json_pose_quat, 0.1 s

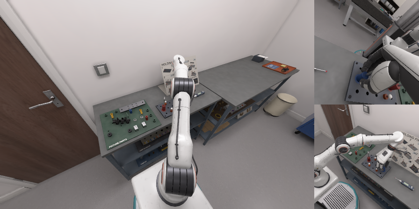R 508 -390 68, 0 1 -100, -97 24 0, 20, tips 20 44 177, 34 86 178, 8 86 177, -15 61 79, -31 60 72. Base. Head -28 45. Camera 14 116 658, 63 -34 -70, -47 -88 0
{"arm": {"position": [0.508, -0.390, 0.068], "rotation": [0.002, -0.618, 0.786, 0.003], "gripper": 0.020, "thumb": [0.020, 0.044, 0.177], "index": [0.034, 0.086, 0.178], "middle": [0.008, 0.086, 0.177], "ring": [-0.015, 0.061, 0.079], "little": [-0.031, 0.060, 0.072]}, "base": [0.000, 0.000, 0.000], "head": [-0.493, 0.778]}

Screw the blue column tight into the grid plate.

{"arm": {"rotation": [0.001, -0.678, 0.735, 0.004], "gripper": 0.022, "thumb": [0.020, 0.043, 0.177], "index": [0.034, 0.088, 0.178], "middle": [0.008, 0.088, 0.177], "little": [-0.030, 0.059, 0.072]}, "head": [-0.492, 0.778]}
